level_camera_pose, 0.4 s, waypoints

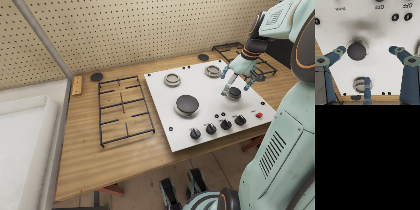R 340 419 434, 1 100 0, -96 1 27, 113, tips 0 -65 147, 56 32 147, -56 32 147. Base. Head -17 53. Camera 1350, 0 79 61, 100 0 0
R585605359501600500404501527113t500500500i500500500m500500500 B500500500 E500500

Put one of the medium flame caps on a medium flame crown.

R549603364500600500415500552115t500499500i501500500m499501500
